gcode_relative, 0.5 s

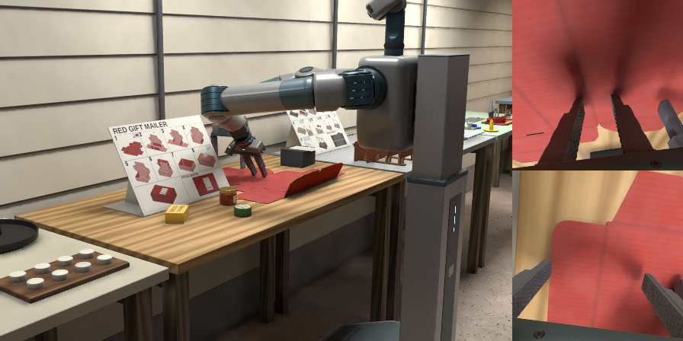R 759 -42 33, -4 0 -100, -100 0 4, 128. L 604 -34 19, 0 -58 -81, 100 0 1, 38. Base. Camera -748 1944 534, 56 -80 -21, -82 -57 0

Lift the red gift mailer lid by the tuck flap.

T1 G91 G1 X1.1 Y-1.0 Z-0.1
T2 G91 G1 X0.5 Y0.2 Z-0.4
